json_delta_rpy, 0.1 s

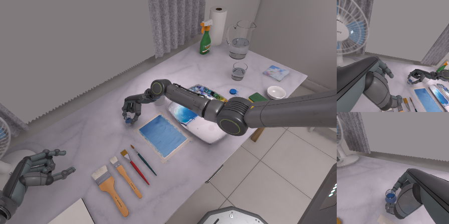R 797 15 35, -10 57 -82, 98 18 1, 18, tips 18 30 148, 18 79 149, 8 52 78, -11 49 70, -25 47 63. L 660 303 206, 0 -82 -57, -100 1 0, 38, tips 18 -17 148, 18 -94 149, 7 -52 88, -11 -48 78, -26 -47 70. Camera 246 181 728, 50 -38 -78, -66 -75 -6

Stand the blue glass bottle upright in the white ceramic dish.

{"right": {"position": {"x": -1.6, "y": -3.4, "z": 10.9}, "rotation": {"roll": -0.4, "pitch": 0.0, "yaw": 0.5}, "grip": 0.02}}
